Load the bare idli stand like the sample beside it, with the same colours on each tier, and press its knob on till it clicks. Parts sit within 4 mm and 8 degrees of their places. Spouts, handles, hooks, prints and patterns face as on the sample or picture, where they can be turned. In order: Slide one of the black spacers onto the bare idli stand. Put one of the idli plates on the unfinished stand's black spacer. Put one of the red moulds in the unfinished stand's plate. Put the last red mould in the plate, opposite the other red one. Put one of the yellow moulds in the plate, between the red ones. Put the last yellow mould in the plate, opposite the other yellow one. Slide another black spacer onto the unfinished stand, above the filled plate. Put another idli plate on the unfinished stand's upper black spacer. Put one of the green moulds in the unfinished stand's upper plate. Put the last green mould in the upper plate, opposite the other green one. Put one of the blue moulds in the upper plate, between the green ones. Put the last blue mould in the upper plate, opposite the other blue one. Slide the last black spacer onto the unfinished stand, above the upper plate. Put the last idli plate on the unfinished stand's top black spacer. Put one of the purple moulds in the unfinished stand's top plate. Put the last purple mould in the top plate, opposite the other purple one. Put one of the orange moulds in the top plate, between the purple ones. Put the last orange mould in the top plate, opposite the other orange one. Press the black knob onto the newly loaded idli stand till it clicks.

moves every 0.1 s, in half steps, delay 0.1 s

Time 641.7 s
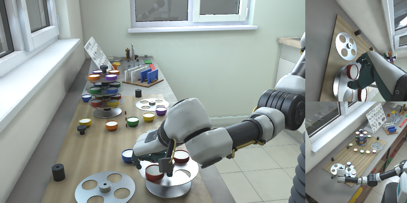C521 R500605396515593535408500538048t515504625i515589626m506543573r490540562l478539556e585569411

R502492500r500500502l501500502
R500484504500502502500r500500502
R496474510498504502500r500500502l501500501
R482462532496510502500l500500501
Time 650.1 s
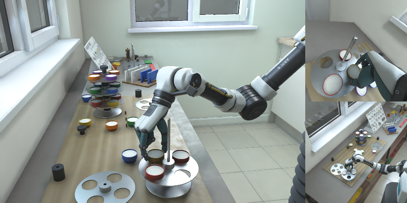C521 R501604415511598485421500439032t515513625i514576625m506545563r490543556l478541551e583586465

R502488502t500490500i501513500m500499507r500497503l501498505
R502480510502504502500t500494500m500498507r500498506l500499504
R500474526504510502500i500503500m500500506r500499504l500499503
R500474554508520504500m500500505l501499504
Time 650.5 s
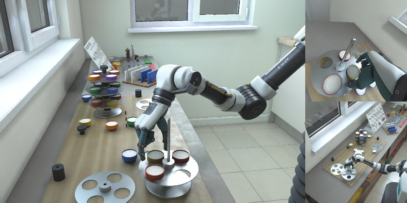C521 R501603416511598485420500440047t515504625i515589626m506543569r490540560l478540554e583586466

R497478582512530506500r500500502l501499504
R497486608514538508500t500501500
R495488620516544508500r500500502
R495492626518546506500r500500502l500500501
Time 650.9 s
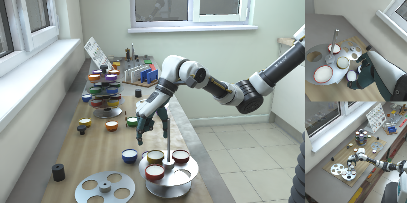C521 R500599431505599491410500456048t515504625i515590626m506543574r490540563l479539559e585584479

R493494624520548506500r500500502
R493496624520548504500
R493498624520548502500r500500501
R491500624518548500500
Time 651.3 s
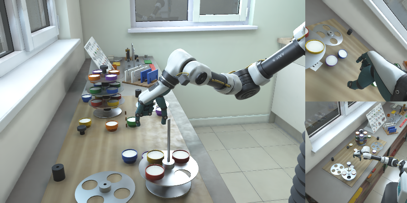C521 R498598457500600503401500488047t515504625i515590626m506543574r490540565l479539559e588578497

R489504624516550498500
R489504614514546498500
R489504602514542498500
R491502580510532498500
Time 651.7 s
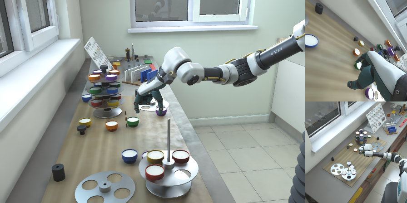C521 R496600482503599513402500521047t515504625i515590626m506543574r490540566l479539559e589569507

R494502558508524498500
R498498530504514498500
R500498510
R502496500
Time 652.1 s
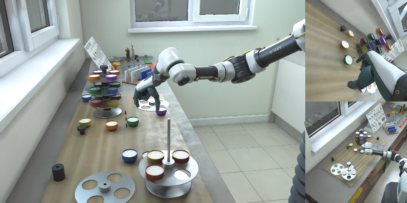C521 R494601495508598517408500538047t515504625i515590626m506543574r490540566l479539559e587568508

hold
hold
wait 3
R500496498
hold
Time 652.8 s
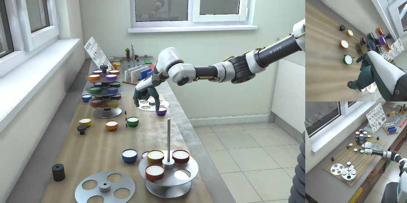C521 R494601495508598517408500539047t515504625i515590626m506543574r490540566l479539559e587568508

R502496498
hold
hold
B499499502
B497495508
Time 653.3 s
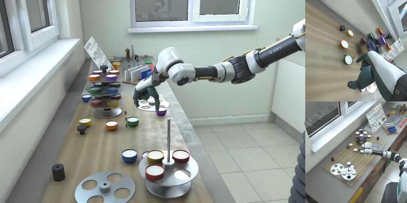C521 R494601495508598517408500539047t515504625i515590626m506543574r490540566l479539559e587568507

B494489518
B492484527
B489478536
B486474543
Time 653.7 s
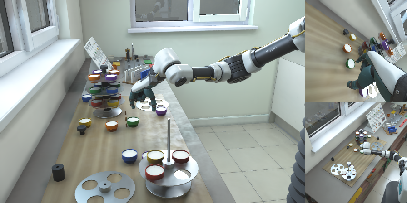C521 R489601490507598518406500533047t515504625i515590626m506543574r490540566l479539559e583568508

B484470549
B483467554
B482464559
B482462561
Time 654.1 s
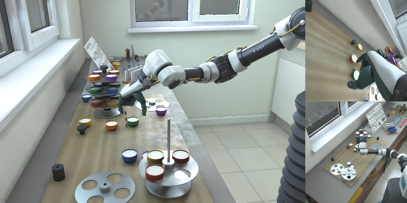C521 R479600478504598519402500518047t515504625i515590626m506543574r490540566l479539559e570568510

B481461563
B482462561
B482463560
B483465557
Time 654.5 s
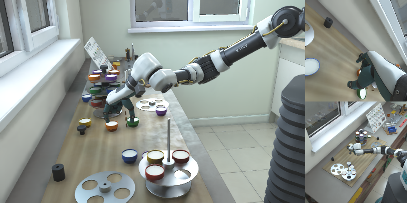C521 R469600461500598519400500500047t515504625i515590626m506543574r490540566l479539559e553568509

B484469552
B486472546
B488477539
B490482530
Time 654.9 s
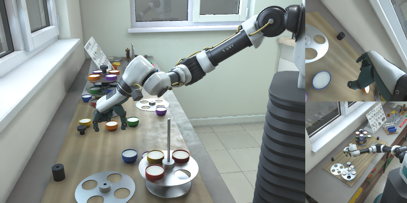C521 R464600446497598519401500485047t515504625i515590626m506543574r490540566l479539559e538568506

B493487521
R504496498 B496492513
hold
hold
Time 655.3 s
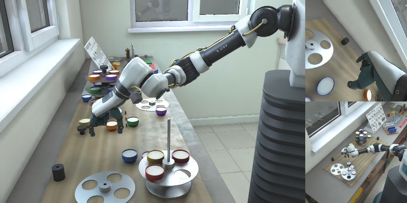C521 R463601440496598519402500479047t515504625i515590626m506543574r490540566l479539559e532568504

hold
hold
hold
R489498519502500501500
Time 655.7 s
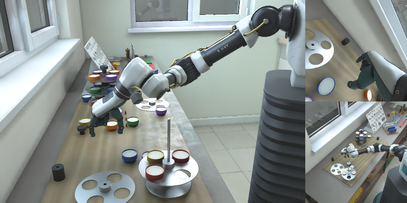C521 R463601440496598519402500479047t515504625i515590626m506543574r490540566l479539559e532568504

R476500537506502502500
R457502565512504504500
R443506585517506504500
R431508601521506505500
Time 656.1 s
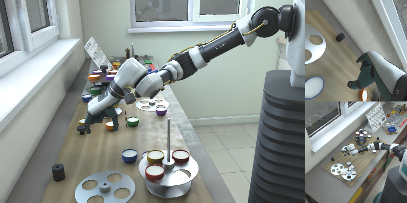C521 R456602450495597524402500481047t515504625i515590626m506543574r490540566l479539559e530563508

R428512609524508504500
R428514616527510504500
R433518616527510504500
R442520611527510504500
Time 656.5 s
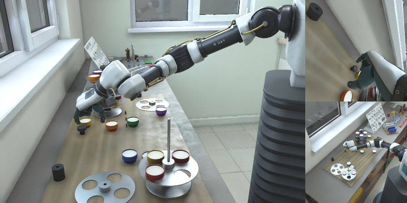C521 R441605472495591540401501487047t515504625i515590626m506543574r490540566l479539559e528557512

R451522600524510505500
R465520581522508503500
R479518558518506503500
R492510529
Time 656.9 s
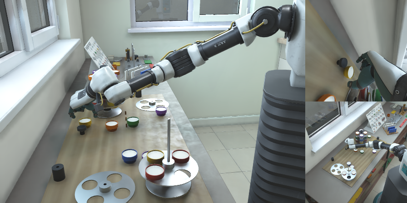C521 R431609492497584554400500493047t515504625i515590626m506543574r490540566l479539559e528560508

R500502510
hold
hold
hold
hold
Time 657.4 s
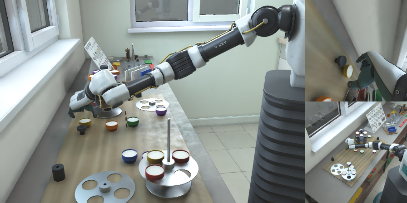C521 R430610494497583556400500494047t515504625i515590626m506543574r490540566l479539559e529562505

hold
R506494499
hold
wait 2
R500502510503502500500t500504500i500496500
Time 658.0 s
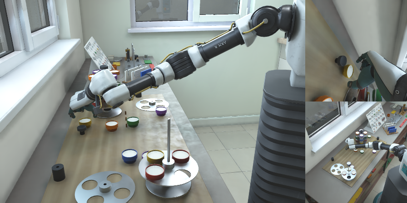C521 R431610494497583556400500494047t515504625i515590626m506543574r490540566l479539559e529562506

R499510519504502501500
R500520517504502501500i500496500
R502522511t500503500i500496500
R503520502502500501500t500503500i500496500
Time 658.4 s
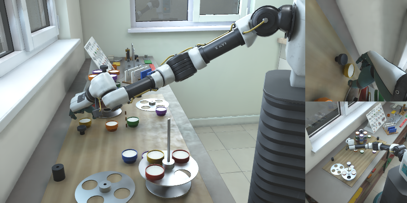C521 R430614497497581558400500495041t515508625i515585626m506543574r490540566l479539559e529563504

R504514501t500503500i500496500
Rt500503500i500495500
R504498501t500503500i500495500
Rt500503500i500495500
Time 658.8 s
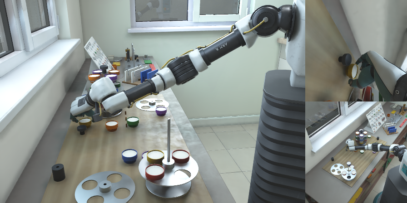C521 R430617497497581559400500495035t515512625i515579626m506543574r490540566l479539559e530566501

Rt500503500i500494500
Rt500504500i500494500
Rt500502500i500497500
Rt501508499i501493499m500500499r500501499l500501499
R503490502t501514498i502487497m500500497r500500497l501500497
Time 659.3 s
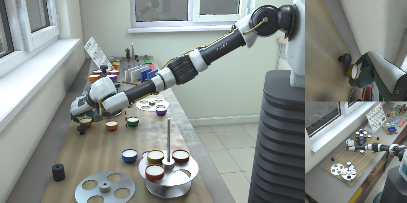C521 R430617497497581559400500495031t515513625i515575626m506543574r490540566l479539559e530566501

R503480502t501515498i502486497m500500497l501501497
R504464501t501516498i502484497m500500497r500500497
R509442494500498500500m500500497r500500497l501500498
R516420484498494499500i501485497m500500497l500500498
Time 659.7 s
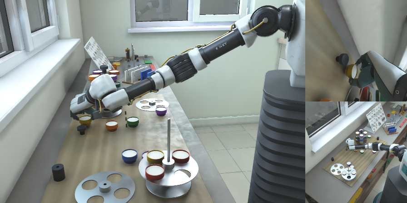C521 R430613497497581559400500495029t515514624i516574625m506543570r491540562l479540556e529564503

R526416457497490500500m500500497r499500497l500500498
R538424429496488499500
R549438403496486499500t501517497m500500497r500501497l500501498
R556446385496486499500
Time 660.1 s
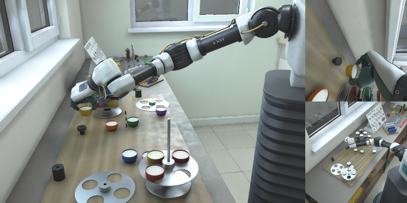C521 R435598486493582557401500488029t515514625i515574625m506543566r490540559l479540554e527555512

R562460377495486497500
R564466378497486498500t501516498m500501498r499501499l500501498
R567472381497486498500
R570474383497486500500
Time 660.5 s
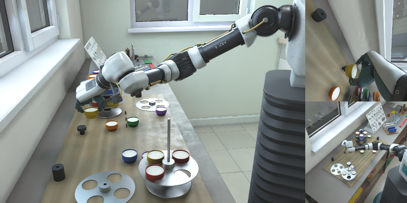C521 R447591462488583554402500478029t515515624i515574625m506544564r490541557l478541552e528562503

R572478384498488499500m500501499r500501499
R576480382498488499500
R577484383500488500500
R579486384502486501500
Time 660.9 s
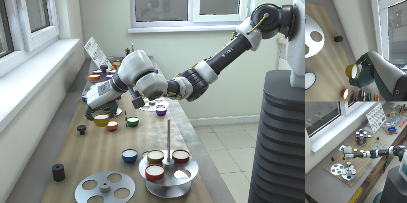C521 R461587438484584551405500469030t515514624i515574625m506545562r490542556l478542551e536575482

R581490386502486501500
R583492390502488501500
R588496393502488501500
R593500396503486500500
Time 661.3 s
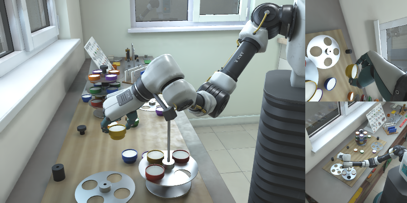C521 R477586415478584551408500461030t515514624i515574625m506545562r490542556l478542551e550581459

R598504405502484501500
R607508414503484502500
R618514436503482502500
R625520458503480502500
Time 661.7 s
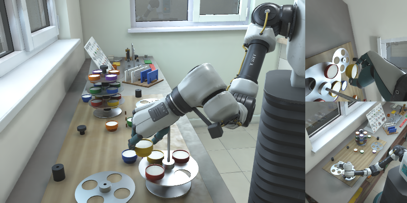C521 R497587396472582550413500451030t515514624i515574625m506545562r490542556l478542551e567583443

R613534489503482502500
R593542507502484501500
R561546518503490500500
R532542517501494498500
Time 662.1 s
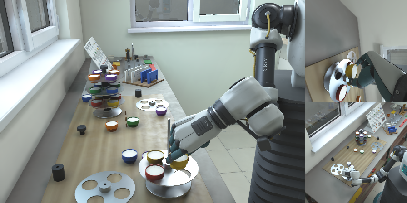C521 R517595393465581547420500441030t515514624i515574625m506545562r490542556l478542551e588590444

R514526512
R505510506500498500500
hold
R503496500
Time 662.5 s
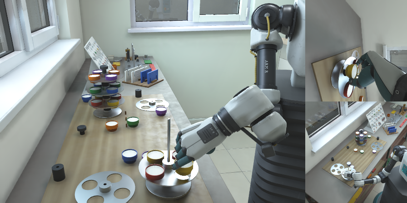C521 R520600395464581547421500439030t515514624i515574625m506545562r490542556l478542551e592593448

hold
R502500501498500499500
R499508502497500498500
R497514500497500498500
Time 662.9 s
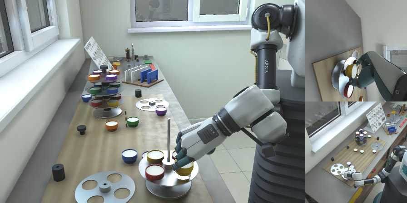C521 R520600395465581546421500439030t515514624i515574625m506545562r490542556l478542551e592593448

R500518500
R502516501
R503510502
R502504501
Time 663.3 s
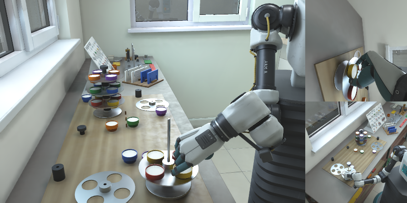C521 R519604395465582545421500439030t515514624i515574625m506545562r490542556l478542551e592594450

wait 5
R502496501
hold
hold
Rt501508499i501492499
Rt501500500i500499500
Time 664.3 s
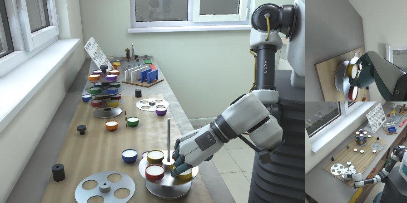C521 R519605395465582545421500439030t515514624i515574625m506545562r490542556l478542551e592594451

Rt500498500i500502500
Rt500496500i500504500
Ri500504500
Ri500505500m500500501r500500501l500500501
